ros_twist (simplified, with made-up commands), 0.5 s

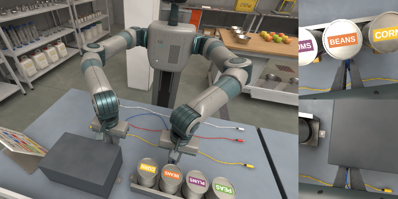R 770 -116 66, -1 0 -100, -1 -100 0, 10. L 771 135 66, -2 0 -100, -1 -100 0, 10. Base. Camera 1097 87 649, -75 -15 -64, -23 97 5

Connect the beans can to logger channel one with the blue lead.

right_twist: {linear: {x: 0.008, y: -0.001, z: -0.002}, angular: {x: 0.00, y: 0.00, z: 0.00}}
right_gripper: {position: 0.000}
left_twist: {linear: {x: 0.008, y: 0.000, z: 0.000}, angular: {x: -0.01, y: 0.00, z: 0.00}}
left_gripper: {position: 0.000}
cmd_vel: {linear: {x: -0.001, y: 0.000}, angular: {z: 0.000}}
